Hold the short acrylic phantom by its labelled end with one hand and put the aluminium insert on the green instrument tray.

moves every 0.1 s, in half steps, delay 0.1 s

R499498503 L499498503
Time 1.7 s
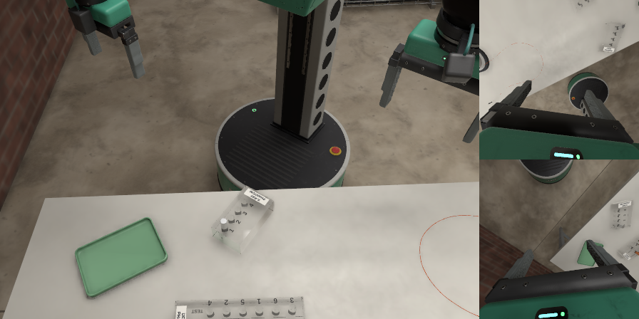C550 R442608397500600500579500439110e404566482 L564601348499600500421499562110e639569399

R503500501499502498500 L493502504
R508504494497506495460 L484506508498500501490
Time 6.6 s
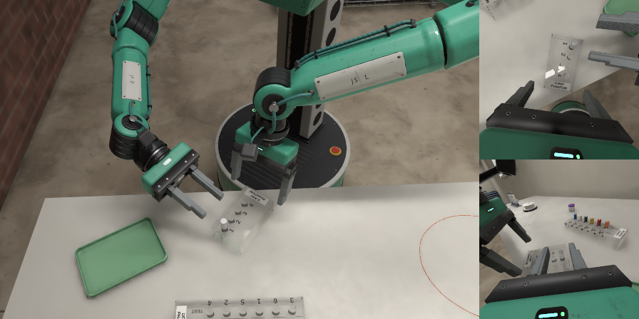C550 R485653346576526441439500421040e431635471 L505663361485597479419500558100e599574376

R517524489 L496542498e488538493
R514518493 L499522498
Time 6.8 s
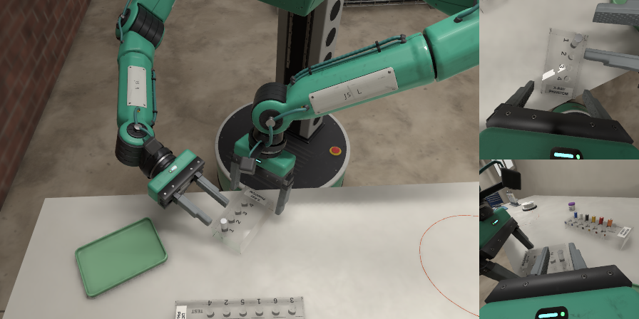C550 R487656344577526441439500421040e435636469 L504670361485597479418500558100e597578375

R514514496 L499508503500500500460
R508512497 L499500503500500500460
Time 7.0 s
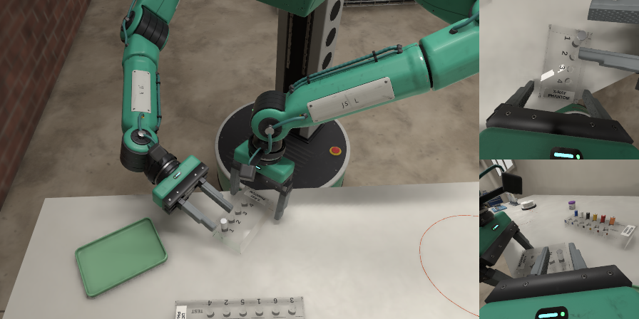C550 R489659342577526441439500421040e437636468 L504673360485597479418500558100e596581375

R506508498 L499498503498500501460
R503504501 L499498503498500501460
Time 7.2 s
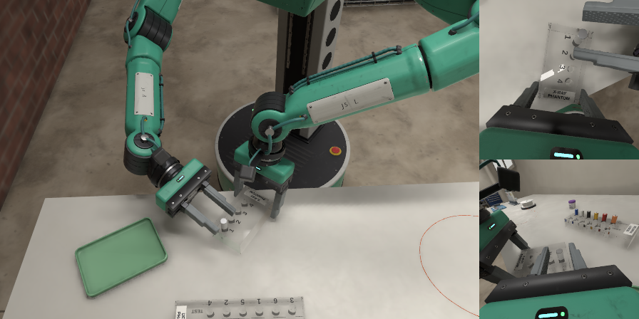C550 R490660342576526441439500421040e439637467 L504673360485597479418500558071e596581375

R501500502 L499498503500500500490
L499498503500500500490
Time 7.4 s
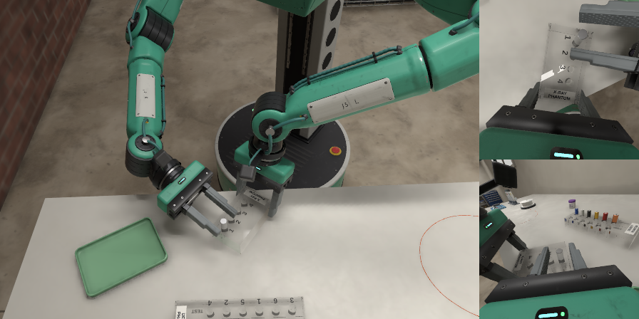C550 R491661341576526441439500421040e440637467 L504673360485597479418500558070e596581375

L499498503500500500490
R499496503500500500460
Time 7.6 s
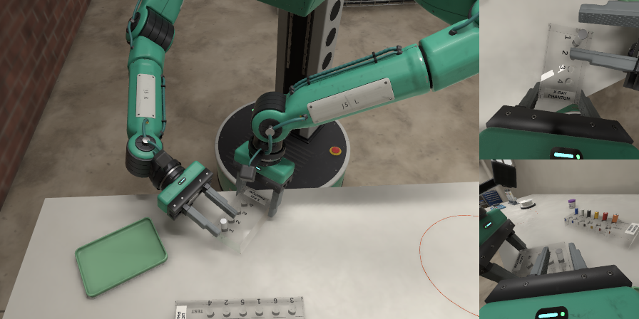C550 R491661341576526441439500421040e441637467 L504673360485597479418500558070e596581375

hold
hold
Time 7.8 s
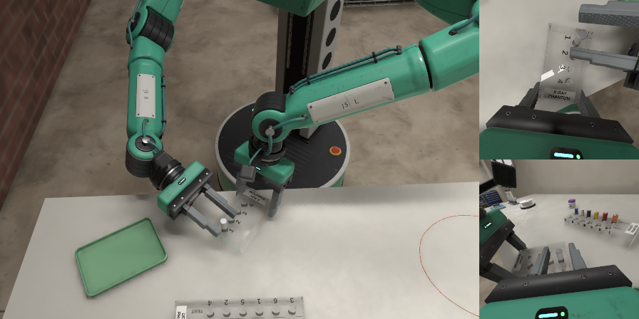C550 R491661341576526441439500421028e441636467 L504673360485597479418500558070e596581375

R501498504
hold
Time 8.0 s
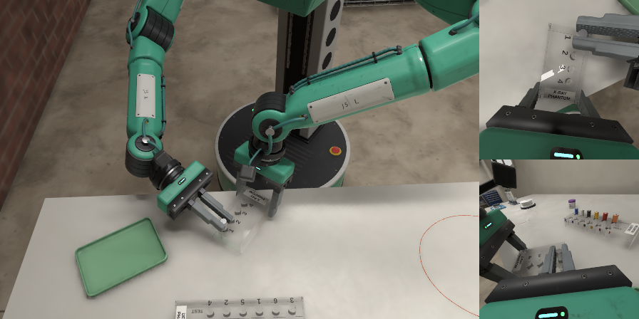C550 R491661341576526441439500421012e441636467 L504673360485597479418500558070e596581375

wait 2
R501494504
R501488504
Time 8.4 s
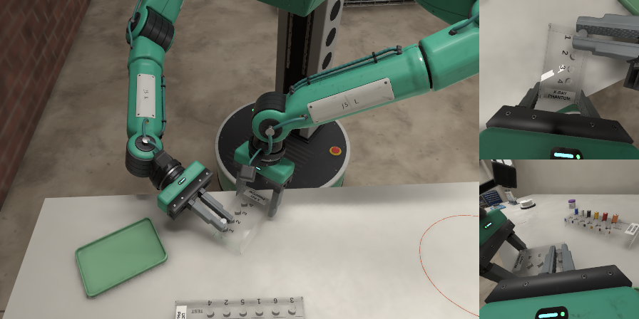C550 R491661341576526441439500421012e441636467 L504673360485597479418500558070e596581375

R499476503
R499468503
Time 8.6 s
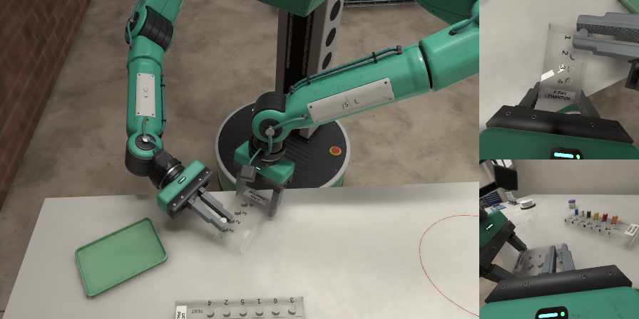C550 R491660341576526441439500421012e440636467 L504673360485597479418500558070e596581375

R499460503
R498458504
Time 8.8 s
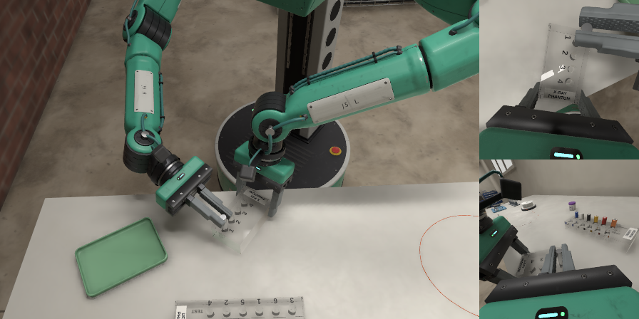C550 R491657341576527441439500421012e439635467 L504673360485597479418500558070e596581375

R499460506499500498500
R501468504
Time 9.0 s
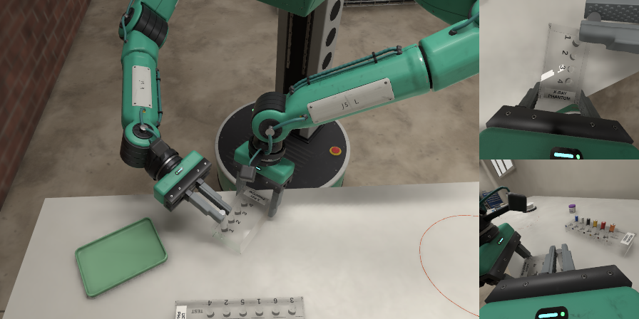C550 R491652341576526441439500421012e437634467 L504673360485597479418500558070e596581375

R499480503
R499492503
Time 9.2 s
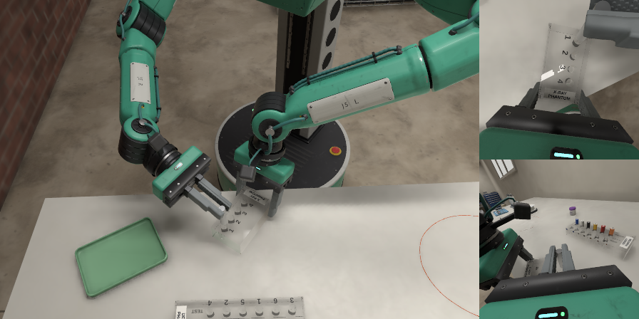C550 R491650341577526441439500421012e436633467 L504673360485597479418500558070e596581375

hold
hold
R491486501501504502500
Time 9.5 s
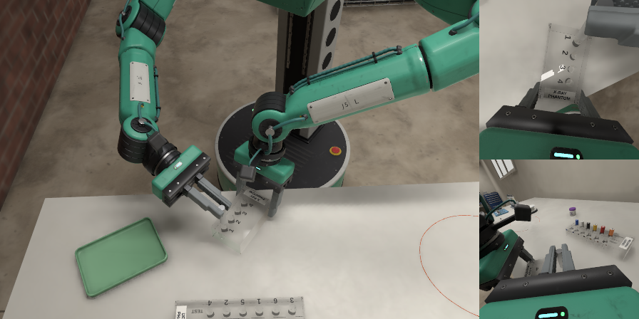C550 R491649341577526441439500421012e435632467 L504673360485597479418500558070e596581375

R477474498502508503500
R458464494505516504500
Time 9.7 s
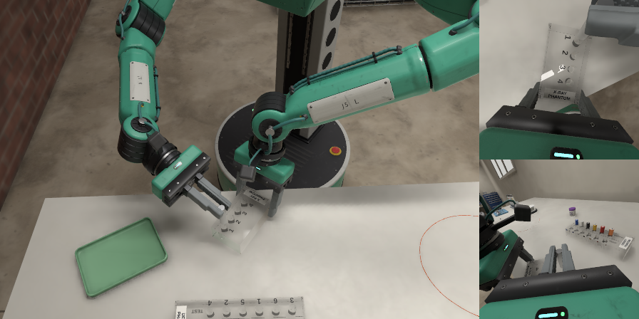C550 R490649341576526440438500421012e435632467 L504673360485597479418499558070e596581375

R440462489507524507500
R422468487507530507500
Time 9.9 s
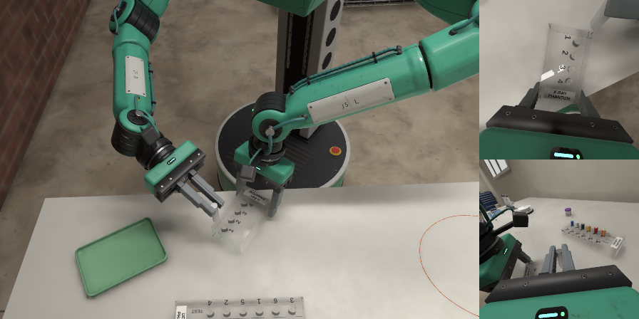C550 R486645340572529437434501425012e431629468 L504673360485597479418499558070e596581375

R414478485506536506500
R409490486503538505500
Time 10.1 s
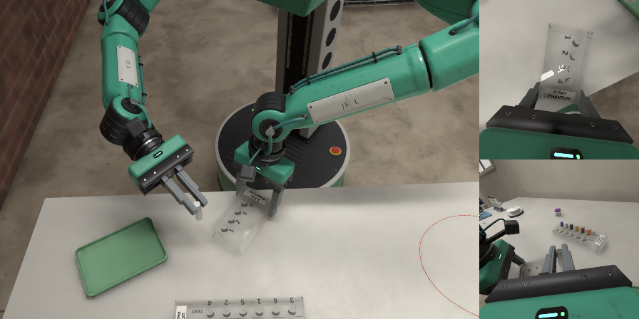C550 R478642338564533430426501433012e425625469 L504673360485597479418499558070e596581375

R409498486501538504500
R409506486498538501500
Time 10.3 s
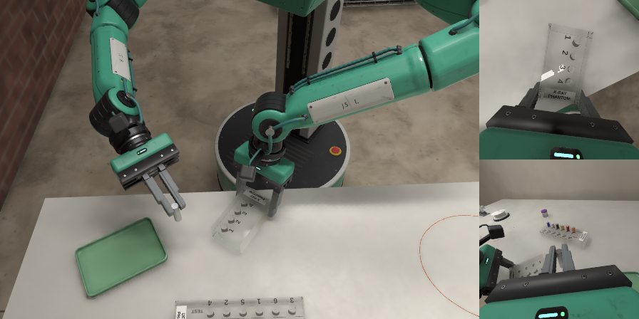C550 R468641336553535422417500444012e419620471 L504673360485597479418499558070e596581375

R414514485497538499500e476450504
R430518489494532499500e486454497
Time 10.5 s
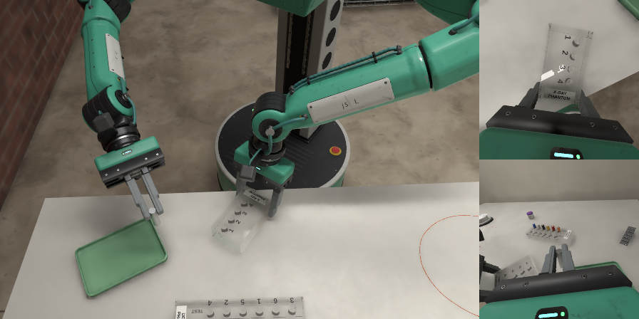C550 R458642334541535416410500456012e415616472 L504673360485597479418499558070e596581375

R450516493494524499500e497468495
R465518497496518498500e505504497
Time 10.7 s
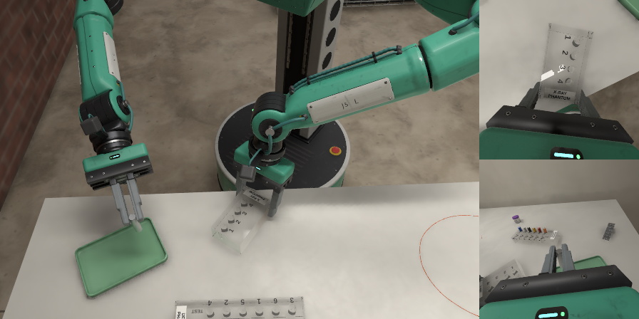C550 R450644333531533411405499467012e413610472 L504673360485597479418499558070e596581375

R467520498494518499500e511554509
R464542500493520497500e525602517
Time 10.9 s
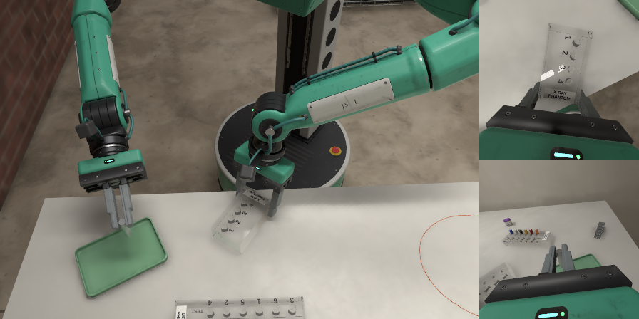C550 R446646331525531408404499474012e413610472 L504673360485597479418499558070e596581375

R458558499491520497500
R469562501493514497500
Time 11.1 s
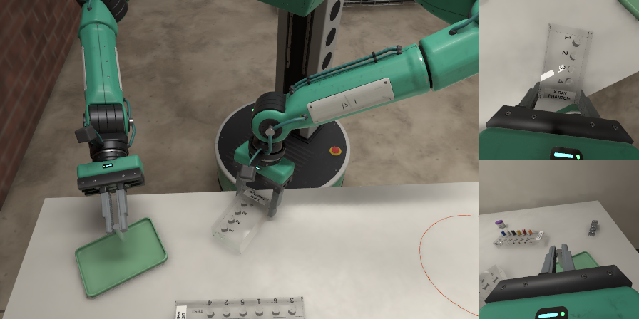C550 R442650331518529406402500481012e415620474 L504673360485597479418499558070e596581375

R487554502
R497536502498502501500
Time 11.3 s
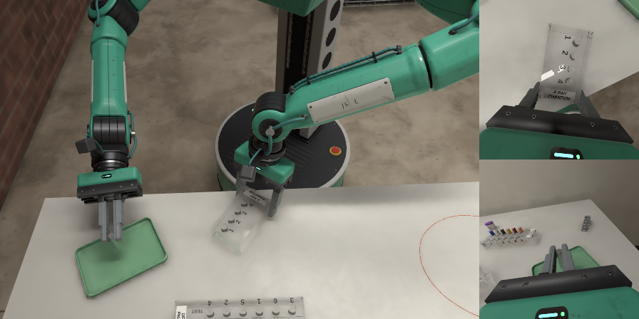C550 R438657331514527405401500486012e419629475 L504673360485597479418499558070e596581375

R501518504
R502508506
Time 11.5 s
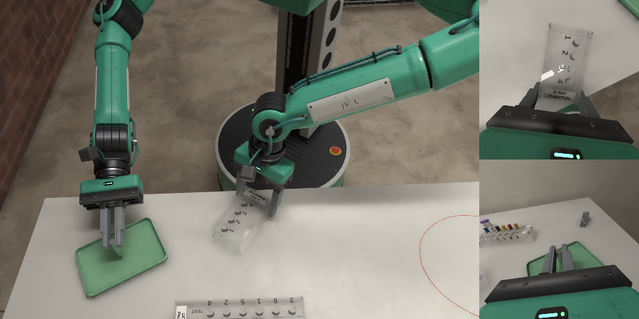C550 R437662330513526404401500487012e421631475 L504673360485597479418499558070e596581375

R501502504
hold
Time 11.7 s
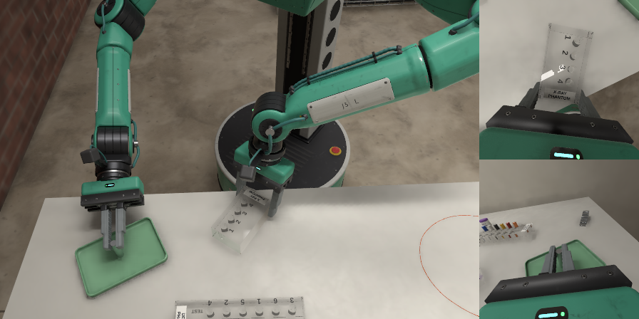C550 R438663330513526404401500487012e421631475 L504673360485597479418499558070e596581375

hold
R501502504500500500533 L499498503499500498530
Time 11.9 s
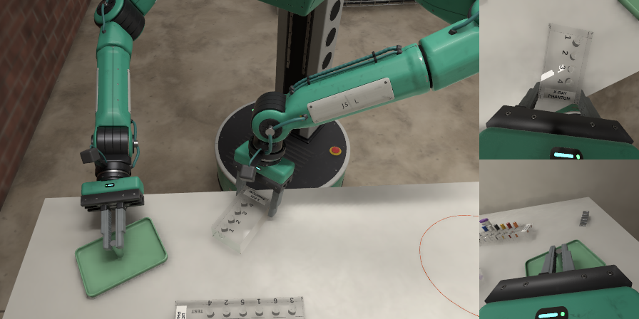C550 R438663330513526404401500487012e421631475 L504673360485597479418499558070e596581375

hold
hold
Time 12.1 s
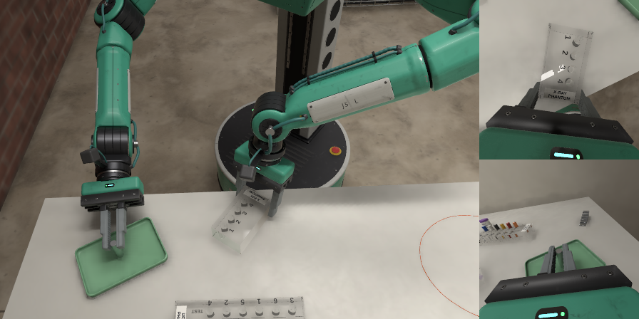C550 R437663330513526404401500487026e421631475 L504673360485597479418500558080e596581375

R503496505
R504494507 L502492503
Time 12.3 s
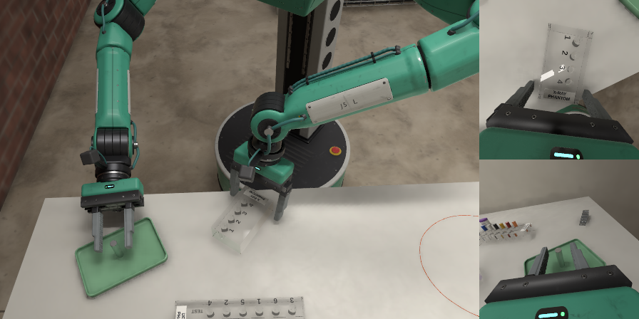C550 R437663330513526404401500487045e421631475 L504674360485597479418500558100e596581374

R503488512 L502474503
R500478519 L503452508
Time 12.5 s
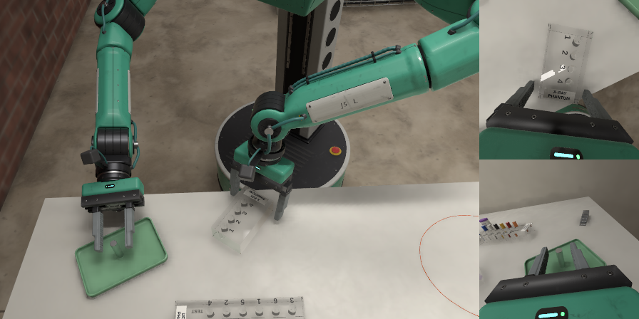C550 R438663330513526404401500487045e421631475 L504673360485597479418500558100e596581375

R499460532 L505428511
R497444543 L506412513
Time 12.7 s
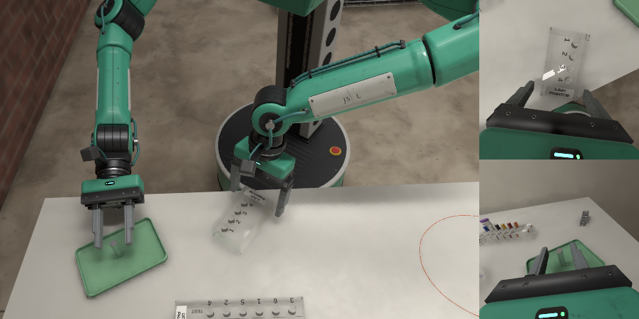C550 R438661332513526404401500487045e420633477 L504669361485597479418500558100e598579375

R495430554500500500500e459512544 L505418511e518468509
R494428557e455502541 L506436508e512474507
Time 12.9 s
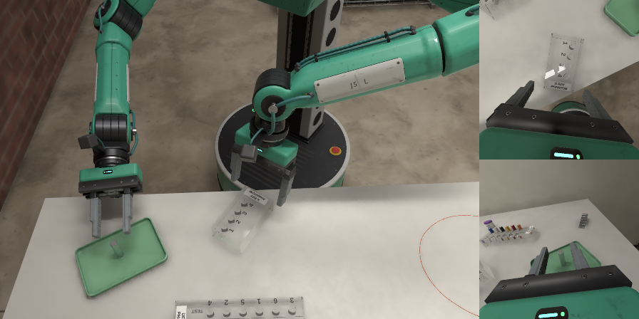C550 R437656336512526404401500487045e417636482 L505659362485597479418500558100e601576376

R494444542 L503464505e505486504
R499468524
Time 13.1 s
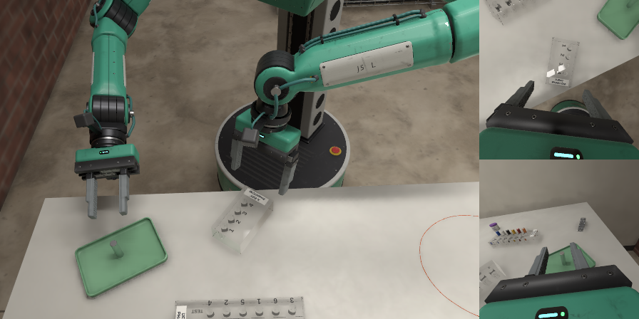C550 R436648342512526404401500487045e412637487 L505652362485597479418500558100e603573377

R499484510 L498498501
hold
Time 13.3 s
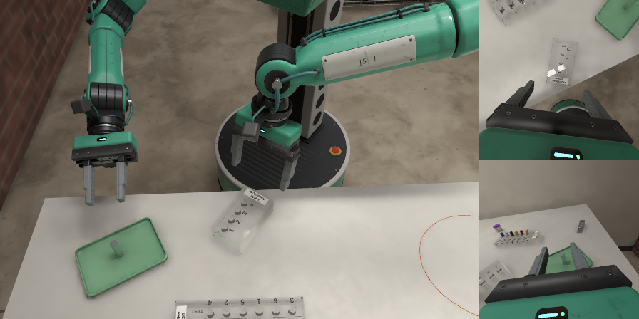C550 R436644345512526404401500487045e410637489 L506651363485597479418500558100e603572378

hold
hold
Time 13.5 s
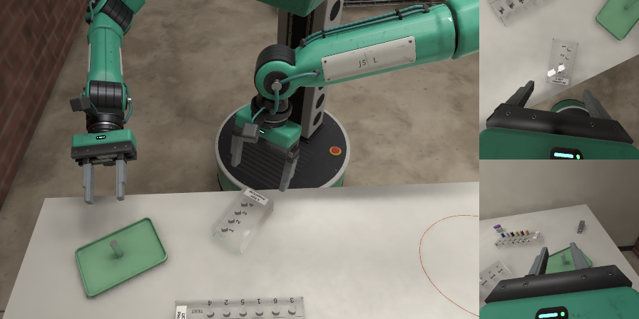C550 R436644345512526404401500487045e409637489 L505651362485597479418500558100e603572378

hold
hold
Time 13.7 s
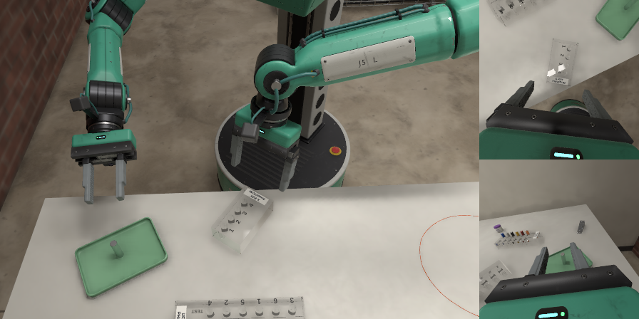C550 R436644345512526404401500487045e409637489 L505651363485597479418500558100e603572378

hold
hold
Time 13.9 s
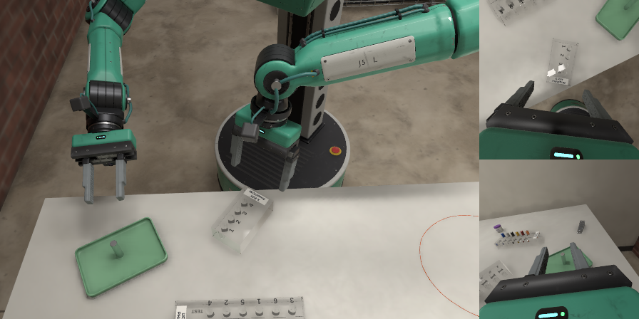C550 R436644345512526404401500487045e409637489 L505651363485597479418500558100e603572378

hold
hold
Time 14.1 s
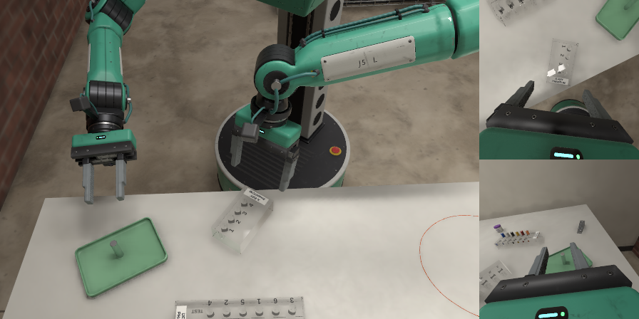C550 R436644345513526404401500487045e409637489 L505651363485597479418500558100e603572378

done
